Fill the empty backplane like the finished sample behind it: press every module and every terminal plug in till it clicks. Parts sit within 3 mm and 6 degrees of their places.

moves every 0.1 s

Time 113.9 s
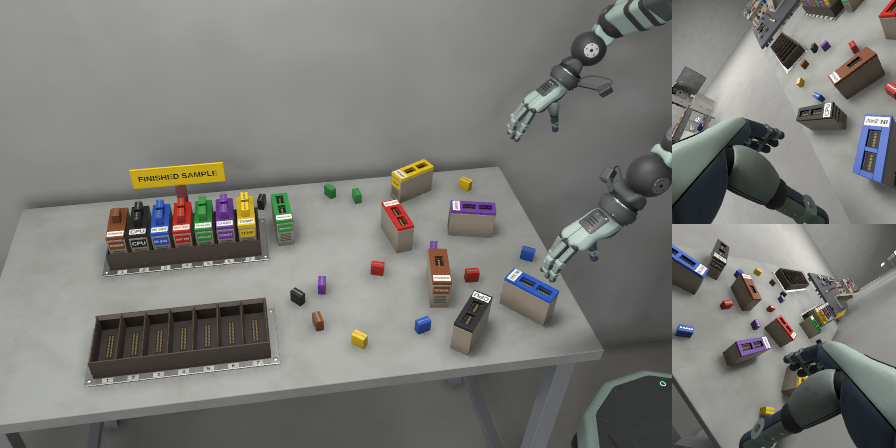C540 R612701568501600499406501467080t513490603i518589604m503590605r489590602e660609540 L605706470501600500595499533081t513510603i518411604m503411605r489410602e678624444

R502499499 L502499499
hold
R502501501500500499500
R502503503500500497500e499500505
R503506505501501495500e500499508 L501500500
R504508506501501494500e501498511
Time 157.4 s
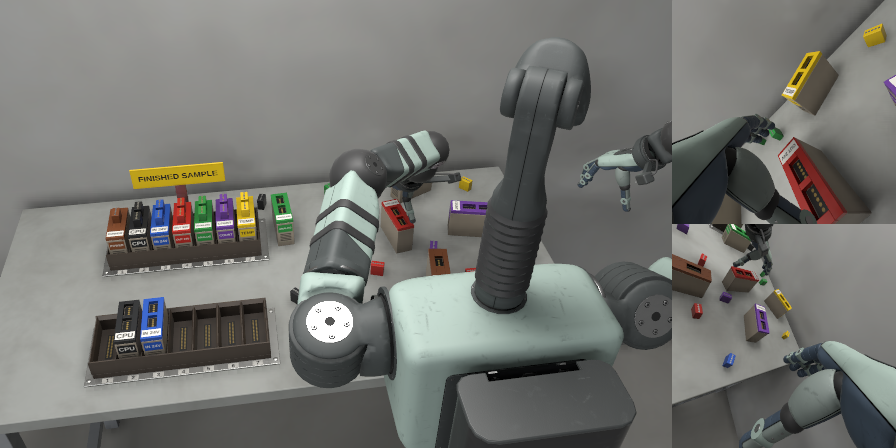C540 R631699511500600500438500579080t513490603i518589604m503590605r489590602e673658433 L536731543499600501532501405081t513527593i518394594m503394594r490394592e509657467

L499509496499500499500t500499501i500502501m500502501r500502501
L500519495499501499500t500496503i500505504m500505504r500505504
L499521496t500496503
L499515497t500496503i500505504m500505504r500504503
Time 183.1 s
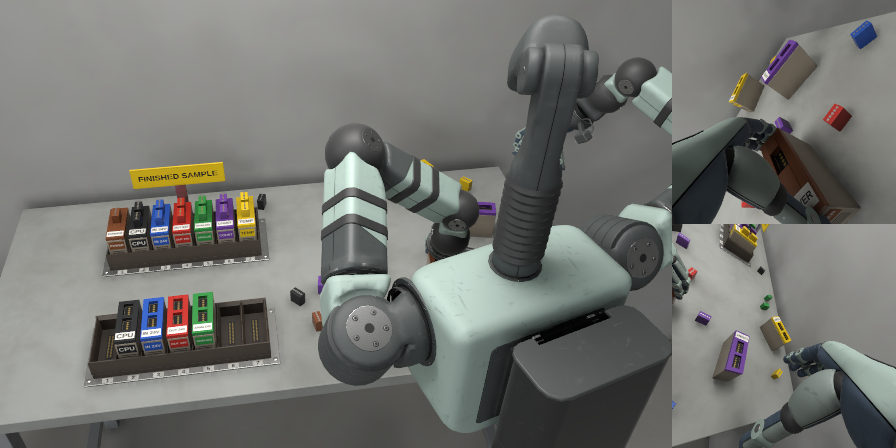C540 R606699542500600500420500559080t513490603i518589604m503590605r489590602e667658478 L555739500500600500498500400081t513516600i517407601m503408604r489408601e508644464

Li500517505
L499499498r500507502
L494489498m501513502
L485477497
L466471494500499500500
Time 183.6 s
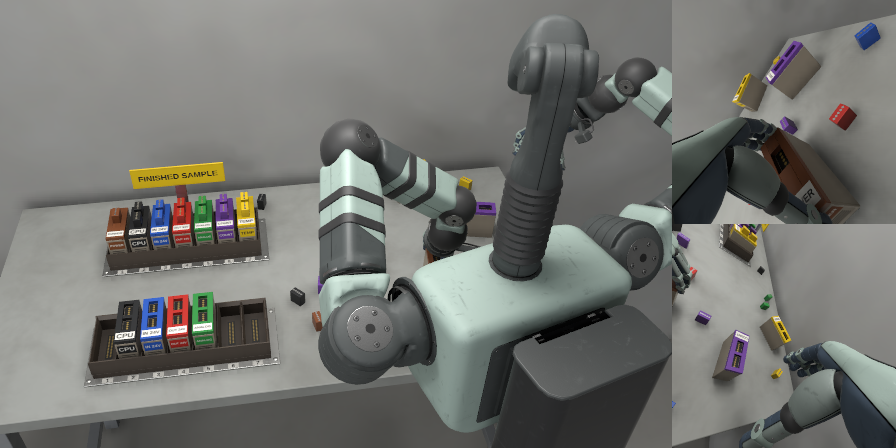C540 R606700542500600500420500559080t513490603i518589604m503590605r489590602e667658478 L552735500499600500498500400081t514515601i517405601m503407604r489407601e504640462

L449471491t496474504i500519505r501508502
L438477490500498500500
L435483489e438491472
L435487489500498500500e437498467
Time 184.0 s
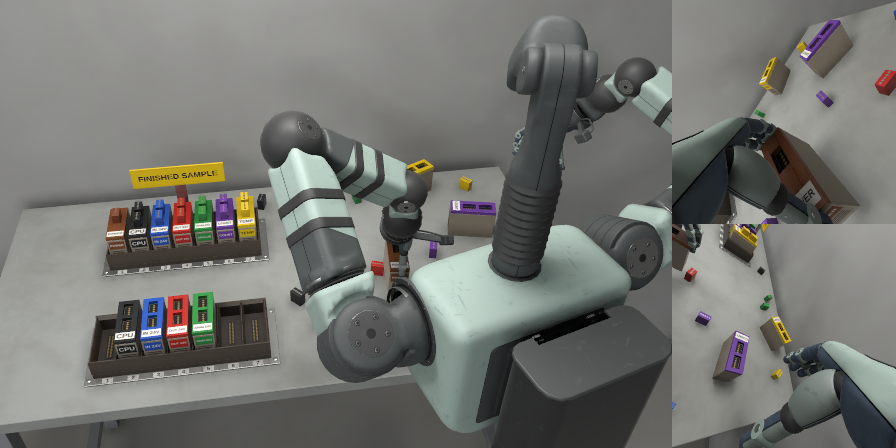C540 R606699542500600500420500559080t513490603i518589604m503590605r489590602e667657478 L528726496500600500500500400081t514515601i518405601m503407604r489407601e481632452

L436488489500498500500
L436489488500498500500t495474504m501514502
L436489487500498500500
L437489486500498500500
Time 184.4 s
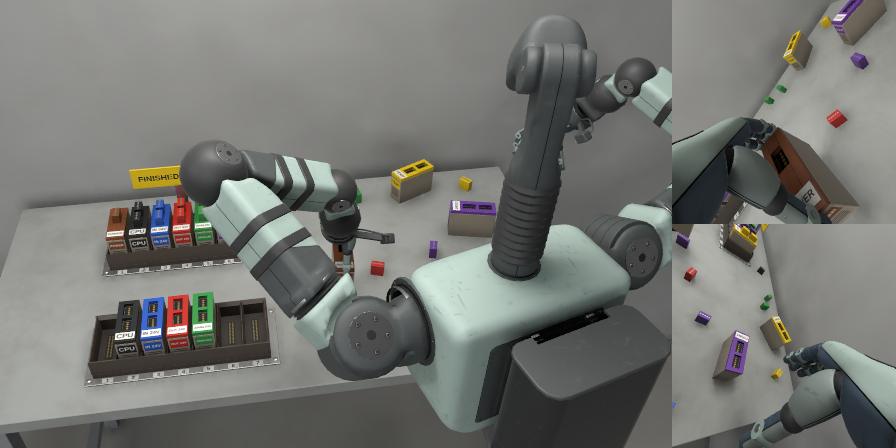C540 R606699542500600500420500559080t513490603i518589604m503590605r489590602e667658478 L502721491500600500502500400081t513515601i518405601m503407604r490407601e457633433

L437488486500498500500e458517442
L437488485500498500500t495475504i500520505
L437489485500498501500
L437489484500498501500
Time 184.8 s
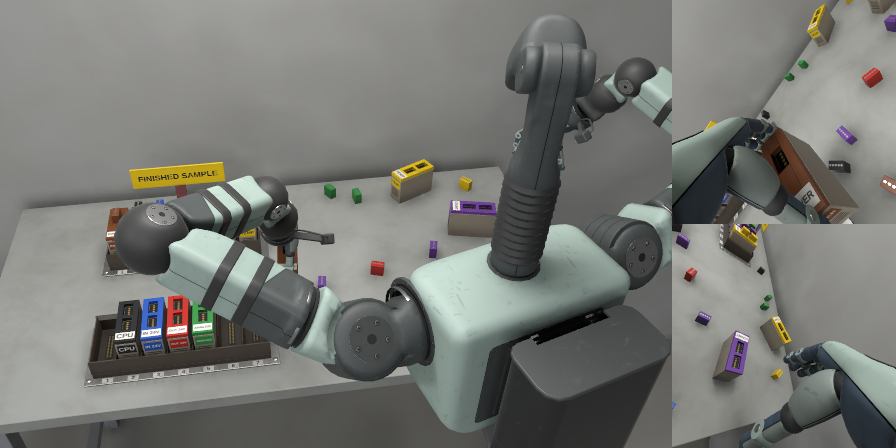C540 R606699542500600500420500559080t513490603i518589604m503590605r489590602e667658478 L475717486500600500505500400081t512515601i518406601m504407604r490407601e442641407

L438489483500498500500
L438489481500498500500
L439489480500498500500t498475504i499518505
L440489480500498501500
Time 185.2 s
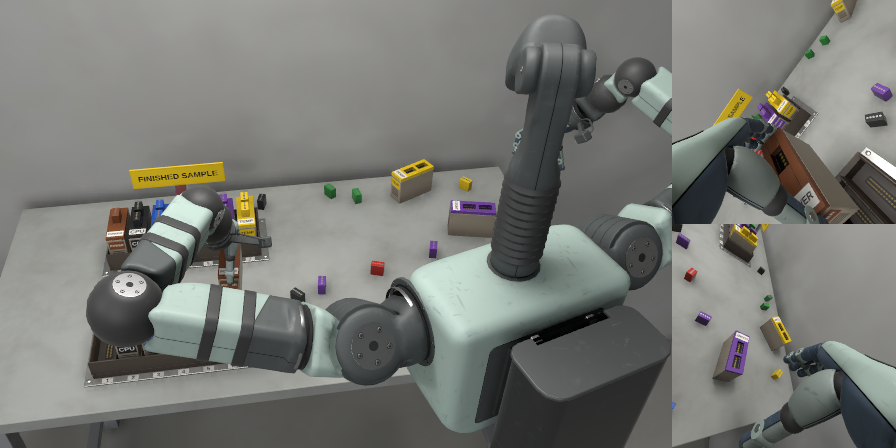C540 R606699542500600500420500559080t513490603i518589604m503590605r489590602e667658478 L450713478501600500508500400081t511516601i518406601m504407604r490407601e438651388

L440489480500498501500
L441489479500498501500
L441488478500498500500
L441490477500498500500t499476504i499519505r501509502
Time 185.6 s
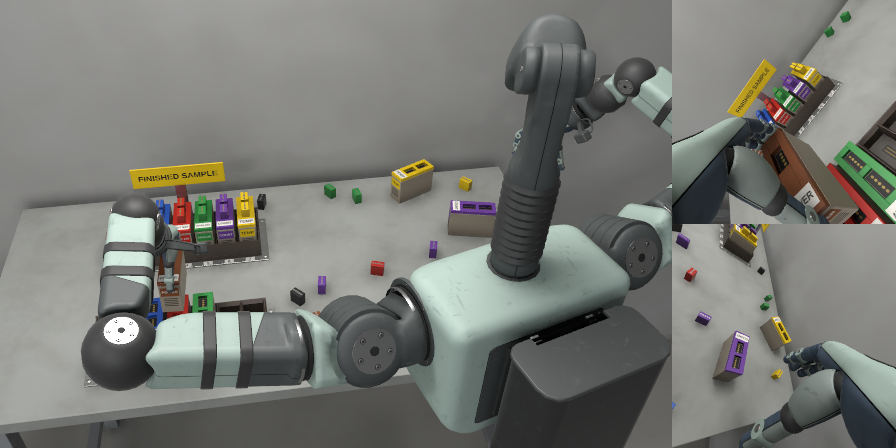C540 R606699542500600500420500559080t513490603i518589604m503590605r489590602e667657478 L424708470501600500511500401081t512515601i518406601m504407604r490407601e438657379

L441492477500498501500
L442498477500498501500e499499506
L446506479499498501500
L461516484
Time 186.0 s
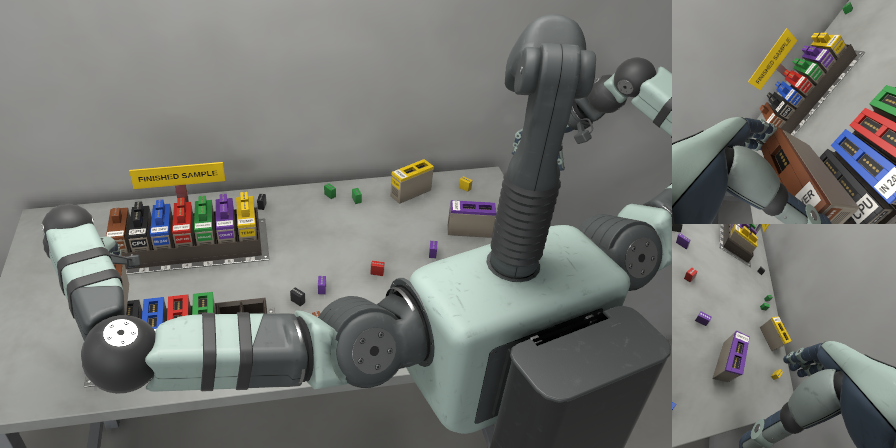C540 R606699541500600500420500559080t513490603i518589604m503590605r489590602e667658478 L400708460501600500513500401081t513515601i518406601m504407604r490407601e437657380

L478520491500499501500
L492514496t497477504i499520505m501515502r500508502
L499504498
hold
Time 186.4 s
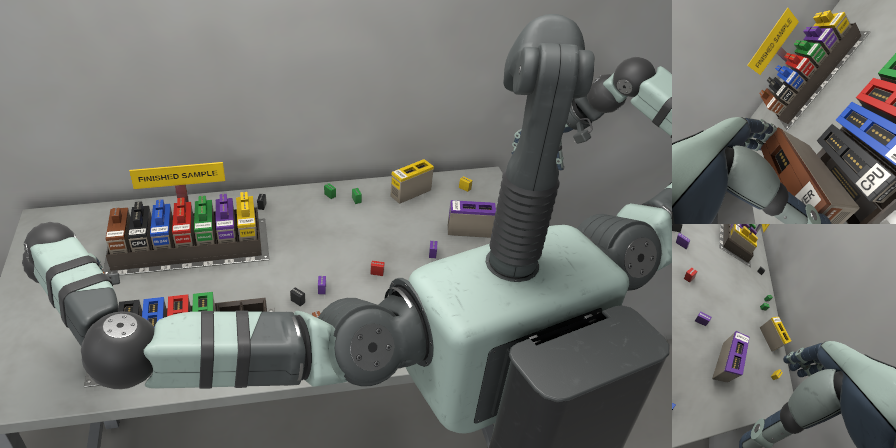C540 R606699542500600500420500559080t513490603i518589604m503590605r489590602e667658478 L394714458500600500514500401081t513516601i518406601m503407604r489407601e437658381

hold
hold
hold
L502498500t496478504
hold
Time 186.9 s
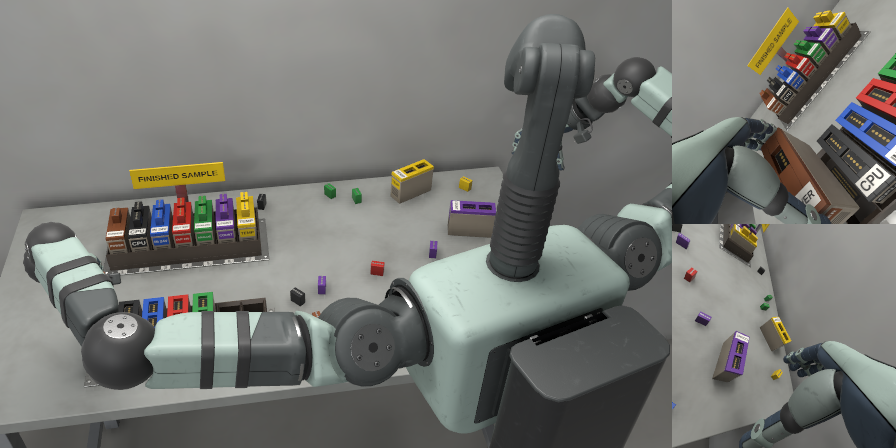C540 R606699542500600500420500559080t513490603i518589604m503590605r489590602e667658478 L394714458500600500514500401081t513516601i517406601m503407604r489407601e437658381

hold
hold
L501501499500501498500
L500506499500502496500
L500517499
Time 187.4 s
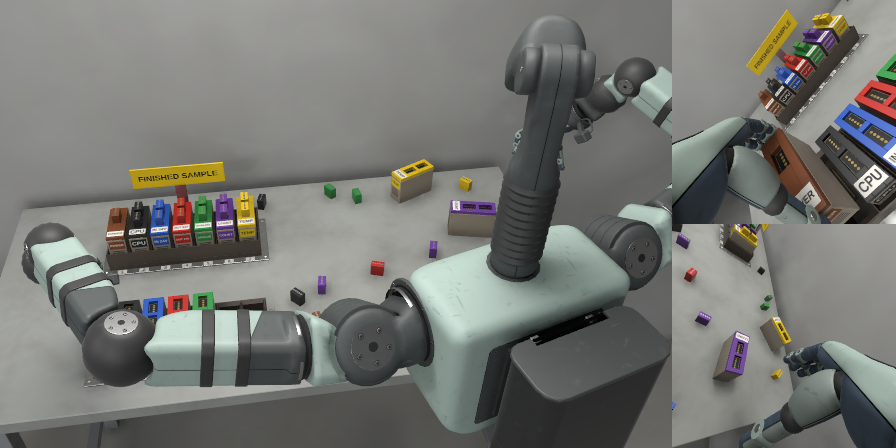C540 R606699541500600500420500559080t513490603i518589604m503590605r489590602e667658478 L394715458503600500513500401081t513516601i517406601m503408604r489408601e437658382

L501527500
L501526499500500499500t496479504r501509502
L501519498
L501514499
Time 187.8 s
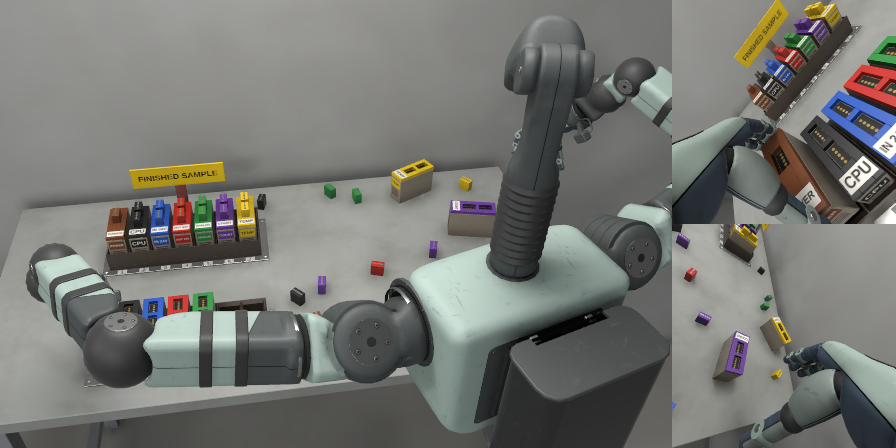C540 R606699542500600500420500559080t513490603i518589604m503590605r489590602e667658478 L394726458505600500512499401081t513516601i517406601m503408604r490408601e436661383

L501513499
L501512499
L501513499
L501513498
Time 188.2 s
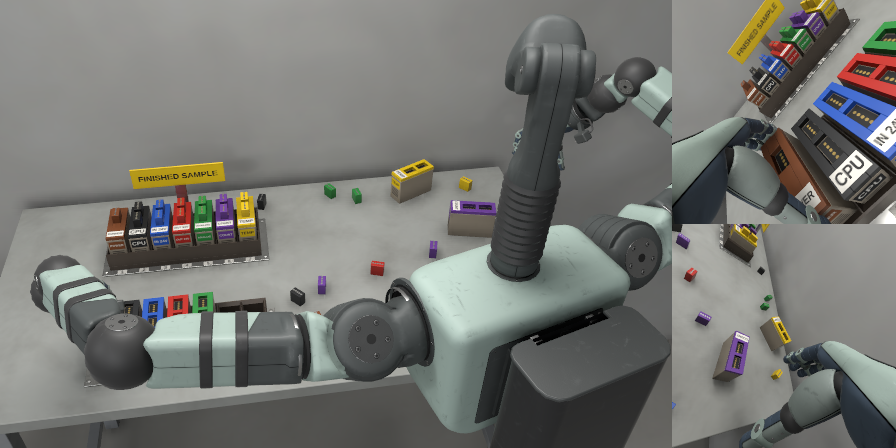C540 R606699542500600500420500559080t513490603i518589604m503590605r489590602e667658478 L394731459504600500512500401081t513516601i518407601m503408604r490408601e436662384

L500515498500500500500
L500517498
L500519497
L500518497t501469505i500517504m500511501r500503501
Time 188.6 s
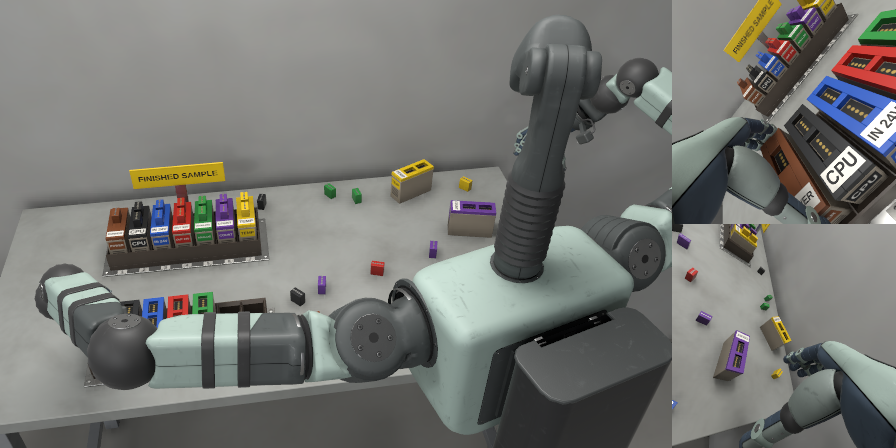C540 R606699541500600500420500559080t513490603i518589604m503590605r489590602e667657478 L395734459504600501512501401081t513517600i517407602m503408604r490408601e436663385

hold
hold
hold
hold
Rt500497499i500504498m500501499
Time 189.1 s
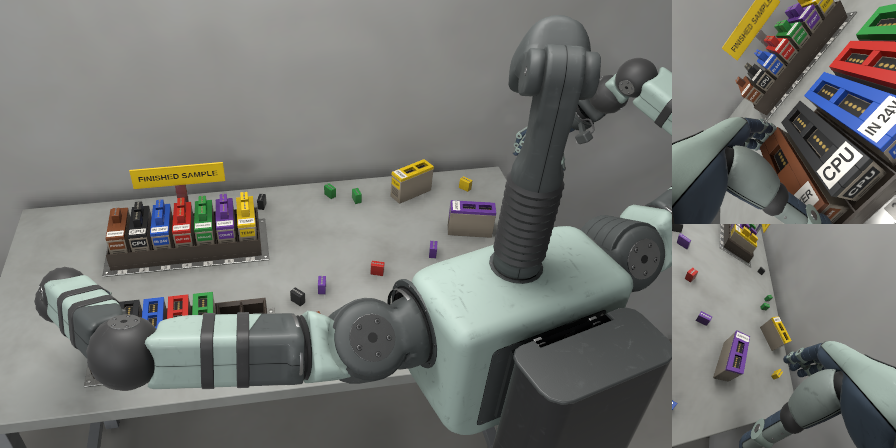C540 R606699541500600500420500559080t513490603i518589604m503590605r489590602e667657478 L394735458504600501512500401081t514515601i518406601m503407604r489407600e436663385

Rt500490495i500511494m500507496r500504498
Rt499484491i500517490m500515492r500510494
Rt499483488i500518488m500515490r500517489
Rt498488490i500515489m500513490
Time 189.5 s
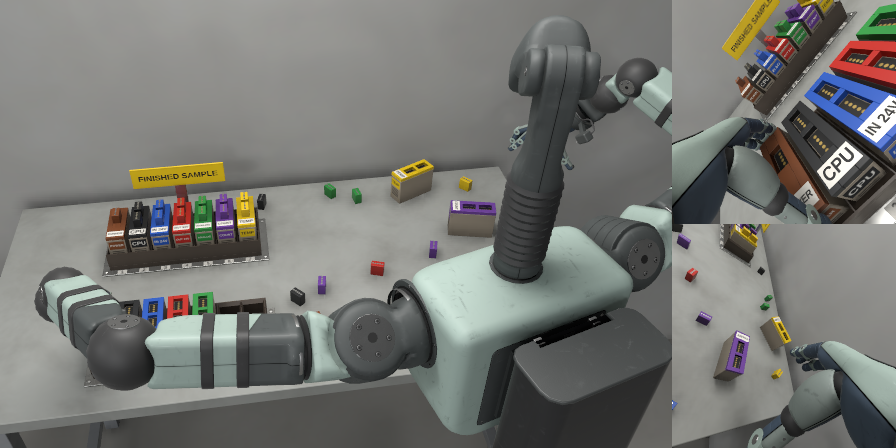C540 R606699541500600500420500559080t512473593i518604597m503604596r489603594e667657478 L394735458504600501512500401081t514515601i518406601m503407604r489407600e436663385

Ri500510491m500508493r500509493
Rt499498497i500507493m500505496r500506495
Rt500499499i500504495
Rt502500499i500503496
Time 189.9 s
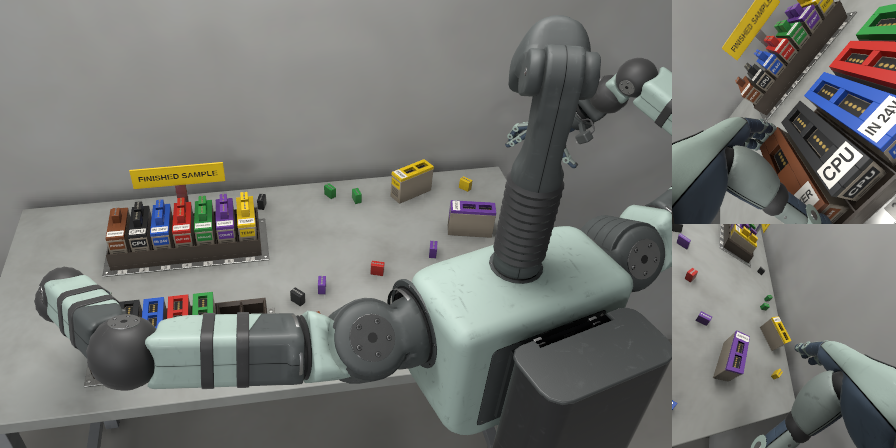C540 R606699541500600500420500559080t511469589i517610592m503610591r489611588e667657478 L394735458504600501512500401081t514515601i518406601m503407604r489407600e436663385

Ri501502496
hold
hold
Ri500499499
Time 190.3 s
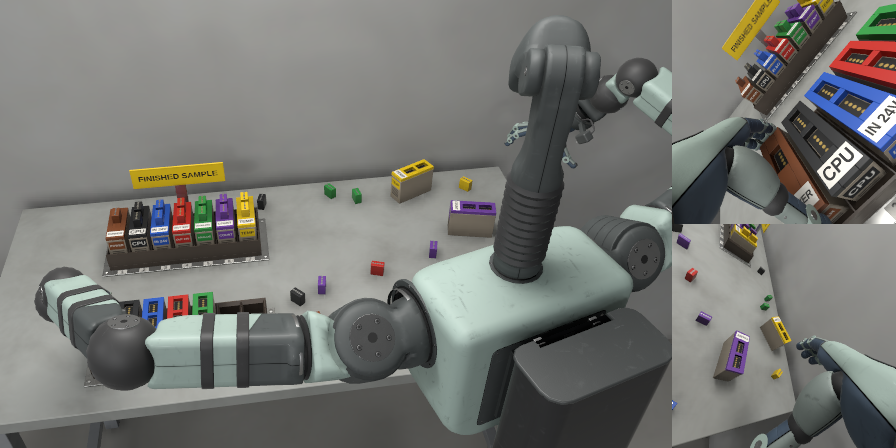C540 R606699541500600500420500559080t513469589i518611589m503610591r489611588e667657478 L394735458504600501512500401081t514515601i518406601m503407604r489407600e436663385

R494506501500497500500t500503504i500494505m500496503r500496503 L501507499t500485504i500509503m500506501r500502501
R484516503500492500500t500503503i499497502m500499500 L501502499t500501500i500500501m500500501r500500501
R473529506500486500500t500514509i499491505m500495502 L501500499i500499500m500499500r500499500
R464541507500480500500t500501501i500499501m500498502 L500500500t500500499r500500499
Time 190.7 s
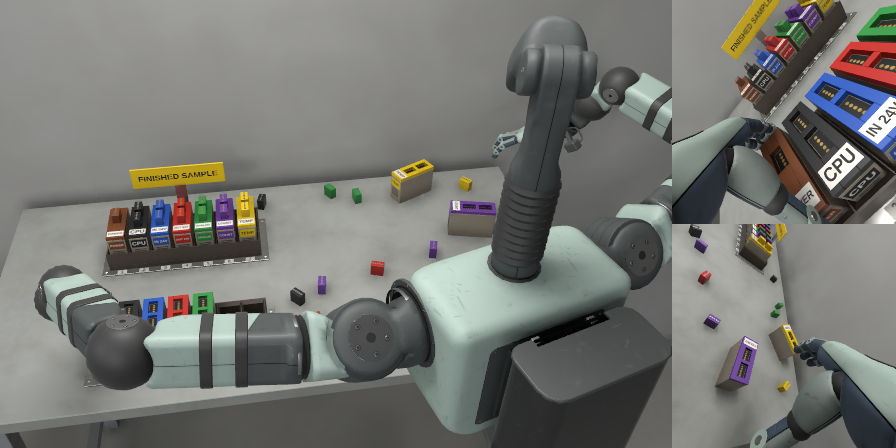C540 R598708543500600500412500547080t512476595i517604593m503607593r489607591e664656481 L394735459504600500512500401081t513519600i518403600m503406604r489406600e436663385

R459548506500477500500t500505504i500496503m500498502 L501500499t500499500i500501500m500499499r500499499
R458550506500476500500t501520509i500488506m500493503 L501499499t500499500i500500499m500499499r500498498
R461544506501478500500t500497499i500501500m500500501 Lt501504497i500496496m500495496r500495496
R468536504501482501500t500492495 L501498499t503508494i500490492m500491493r500491494
